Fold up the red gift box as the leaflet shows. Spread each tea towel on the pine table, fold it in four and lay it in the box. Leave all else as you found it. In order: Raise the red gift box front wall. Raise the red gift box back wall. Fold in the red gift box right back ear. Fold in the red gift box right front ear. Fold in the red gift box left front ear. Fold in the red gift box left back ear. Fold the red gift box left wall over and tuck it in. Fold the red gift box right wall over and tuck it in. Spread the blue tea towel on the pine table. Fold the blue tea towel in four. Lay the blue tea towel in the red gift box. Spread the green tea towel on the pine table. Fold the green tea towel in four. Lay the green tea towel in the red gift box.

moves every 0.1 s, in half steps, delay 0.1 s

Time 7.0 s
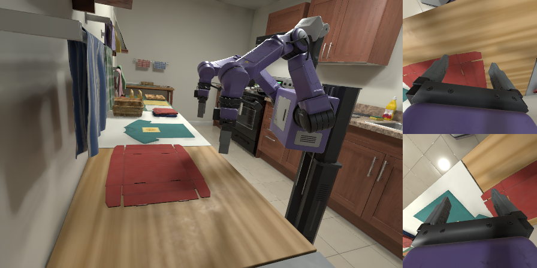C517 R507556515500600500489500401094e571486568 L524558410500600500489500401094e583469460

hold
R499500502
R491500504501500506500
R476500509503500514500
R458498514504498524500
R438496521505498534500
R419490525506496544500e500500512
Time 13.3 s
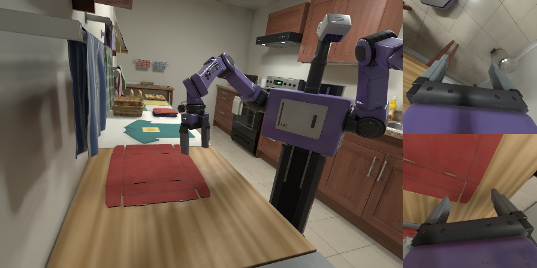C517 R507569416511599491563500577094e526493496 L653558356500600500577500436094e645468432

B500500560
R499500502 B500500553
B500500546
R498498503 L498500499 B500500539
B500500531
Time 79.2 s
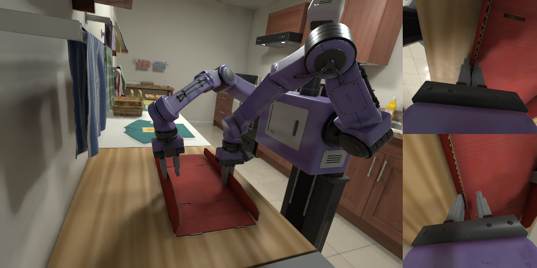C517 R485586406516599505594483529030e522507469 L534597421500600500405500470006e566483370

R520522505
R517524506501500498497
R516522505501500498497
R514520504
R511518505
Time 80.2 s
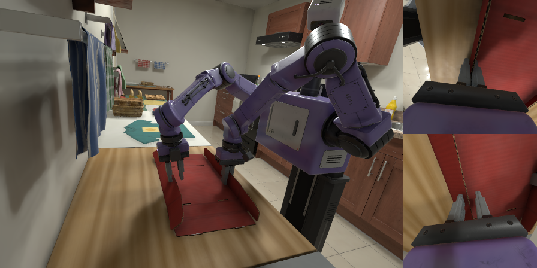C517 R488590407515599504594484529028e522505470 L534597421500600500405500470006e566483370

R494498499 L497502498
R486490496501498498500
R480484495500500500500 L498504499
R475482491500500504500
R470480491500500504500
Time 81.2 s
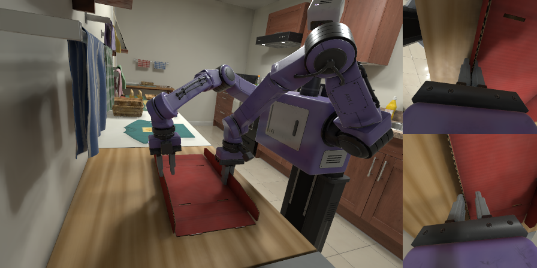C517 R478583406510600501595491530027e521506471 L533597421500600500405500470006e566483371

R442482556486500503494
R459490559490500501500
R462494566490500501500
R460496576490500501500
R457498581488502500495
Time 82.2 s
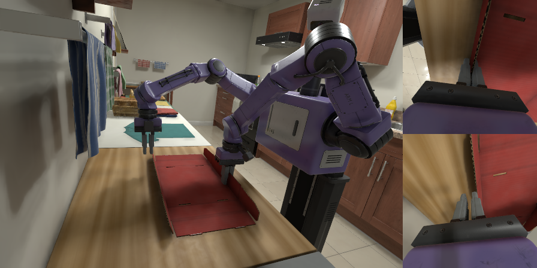C517 R457581436507598483595498530013e514501499 L533597421500600500405500470006e566483370

R470538571489500498500 L500504500
R477544556491500499500
R484544544493500500500
R491534525
hold
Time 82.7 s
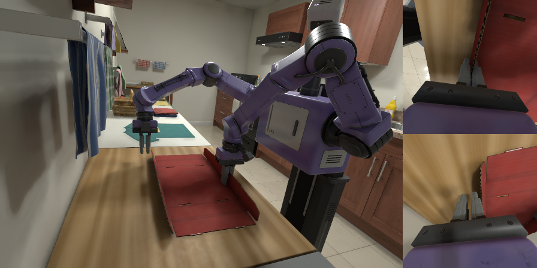C517 R452588449508597476595500530013e512506507 L533597421500600500405500470006e566483370

hold
hold
hold
R510500504e502498515
R521500508e506490525
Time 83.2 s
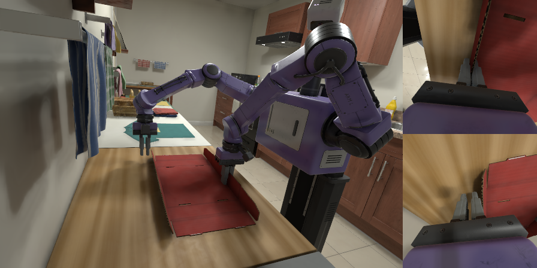C517 R452590450508597476595500530013e512506508 L533597421500600500405500470006e566483371

R534500514e511480535
R541502518e516474536
R547502519e518470535
R549502516
R549500512
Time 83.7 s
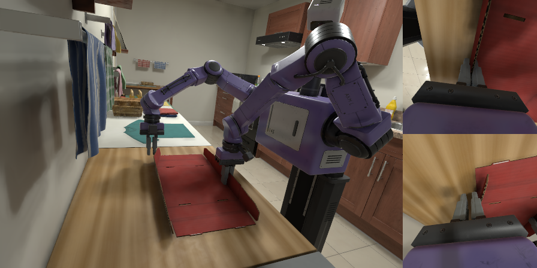C517 R460590453507597476595501530013e514501515 L533597421500600500405500470006e567483370

R548500506
R551502497
R553500486
R552502476
R548500468
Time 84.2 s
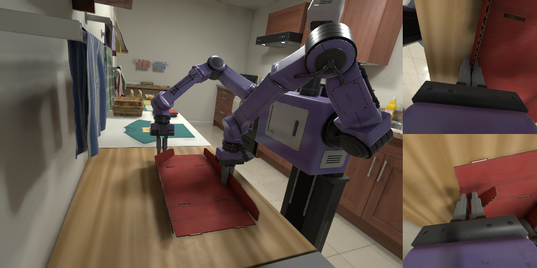C517 R471590452507597476595500530013e518496518 L533597421500600500405500470006e567483370

R542500462
R535500458498500499500
R528502458
R520500463
R516500463
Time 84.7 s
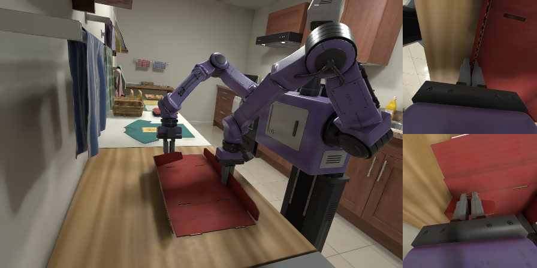C517 R478590444507597475595500530013e519493513 L533597421500600500405500470006e567483370

R511500462
R509500459
R504500455
R498500454
R491500450
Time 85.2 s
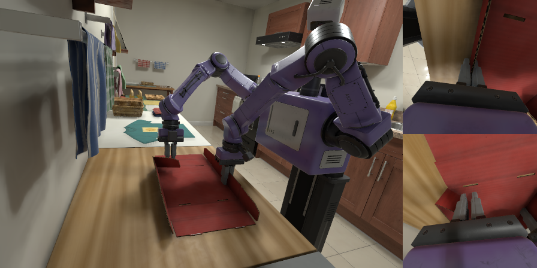C517 R479590436508597475595500530013e518493507 L533597421500600500405500470006e567483370

R482500449
R478500451
R482502465
hold
hold
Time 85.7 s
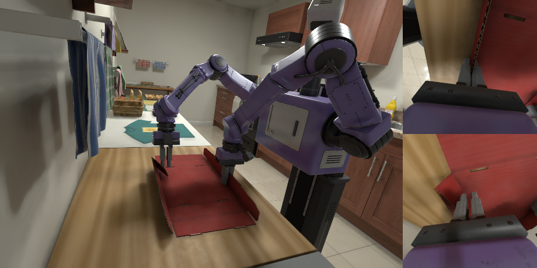C517 R476590427508597475595500530013e516497500 L533597421500600500405500470006e567483370

hold
hold
hold
R512500519
R521500539
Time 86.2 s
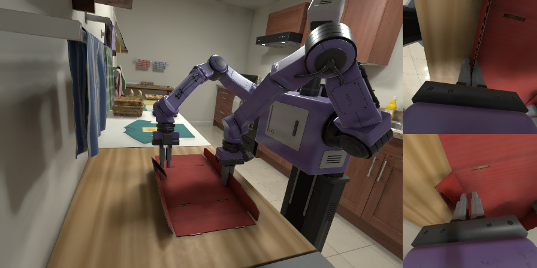C517 R476590428508597475595500530013e516496500 L533597421500600500405500470006e567483370

R523500559
R516500566
R503500568
R494500562
R484500556
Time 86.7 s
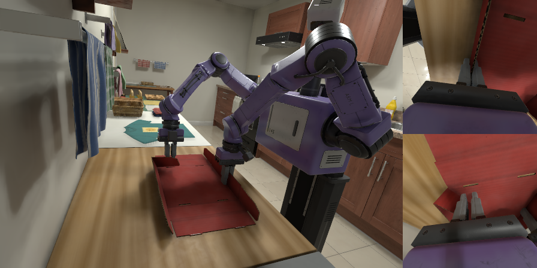C517 R479590440507596475595501530013e519493511 L533597421500600500405500470006e567483370

R477502552
R471502548
R466500545
R474500531
hold
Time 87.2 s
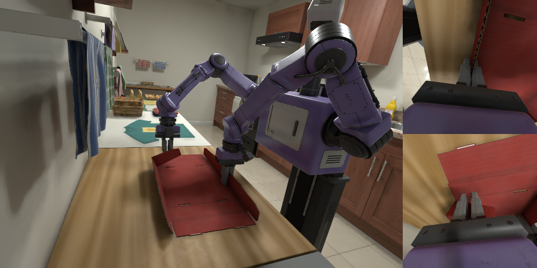C517 R473590450508596475595500530013e518494517 L533597421500600500405500470006e567483370

hold
hold
hold
R511490509
R523478519
R539468529e529472541
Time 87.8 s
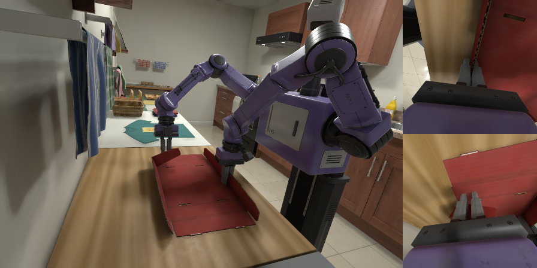C517 R474589451508597475595500530013e520493519 L533597421500600500405500470006e567483370

R552464534e535468550
R565466535e545464553
R576466537e551462555
R586470539e558464555
R594474539501500498500e562466555
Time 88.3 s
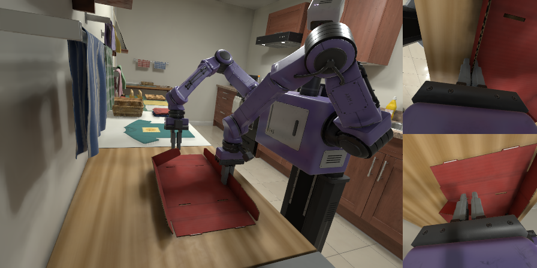C517 R486582458507596475595501530013e529486529 L533597421500600500405500470006e566483371

R599480538e564470553
R602486537
R605492536
R603500535
R600512531
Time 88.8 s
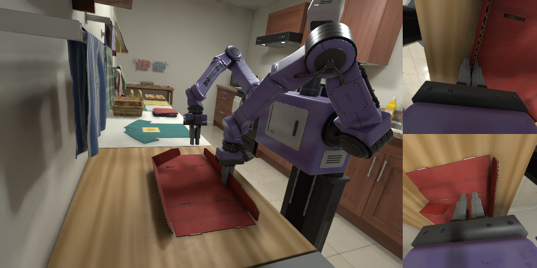C517 R506578466507597475596501530013e542480540 L533597421500600500405500470006e567483370

R593524529
R580538523
R559550518
R536558510
R517556506
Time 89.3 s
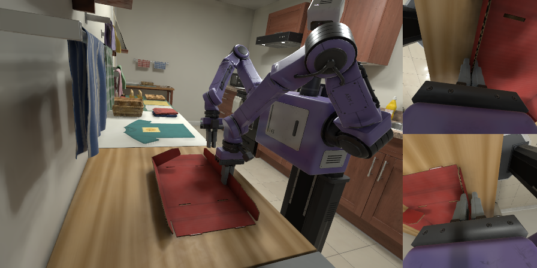C517 R523585471507597475596500530013e547478542 L533597421499600500405500470006e567483370

R506540501
hold
hold
hold
hold
